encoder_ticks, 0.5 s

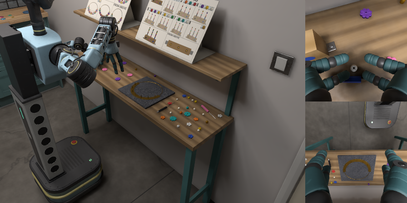R joints 65 110 -28 135 125 -109 -54, 251 -351 1071, 0 0 -100, 0 100 0, 112, tips 19 -66 131, 19 66 131, -19 66 131, -19 -66 131. L joints 11 39 -30 125 -154 70 -66, 491 144 823, 61 -26 -75, -38 -93 0, 24, tips 19 21 108, 19 -19 108, -19 -19 108, -19 20 108. Torso joints 633. Base. Camera -402 -1379 1706, 55 60 -58, 74 -67 1
2789,3296,1725,3589,3466,808,1439,112,19,-66,131,19,66,131,-19,66,131,-19,-66,131,2173,2497,1710,3476,295,2847,1296,24,19,21,108,19,-19,108,-19,-19,108,-19,20,108,633,0,0,2048

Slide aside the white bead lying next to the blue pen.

2790,3297,1724,3589,3466,808,1438,112,19,-66,131,19,66,131,-19,66,131,-19,-66,131,2195,2478,1693,3424,293,2829,1281,28,19,22,109,19,-22,109,-19,-22,109,-19,22,110,633,0,0,2048
